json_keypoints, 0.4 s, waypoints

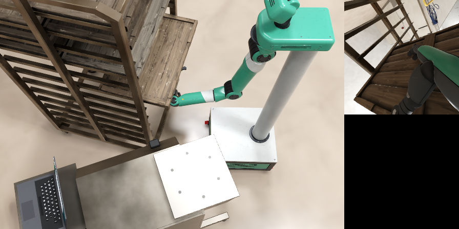R 550 -219 976, -35 -83 43, 92 -39 -1, 119, tips 21 -44 130, 30 160 130, 5 160 132. Camera 434 1003 2758, 5 -43 -90, -100 -4 -4
{"arm": {"points": [592.1, -118.7, 924.5, 486.3, -191.6, 976.7, 614.4, -245.7, 975.6], "thumb": [21.2, -44.1, 130.2], "index": [30.0, 159.8, 130.4], "middle": [5.4, 159.7, 131.8]}}

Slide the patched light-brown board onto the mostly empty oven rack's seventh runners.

{"arm": {"points": [531.4, -93.8, 919.9, 427.1, -170.2, 969.9, 556.6, -219.8, 971.8], "thumb": [20.7, -44.3, 130.0], "index": [30.0, 159.4, 130.5], "middle": [5.0, 159.6, 131.9]}}
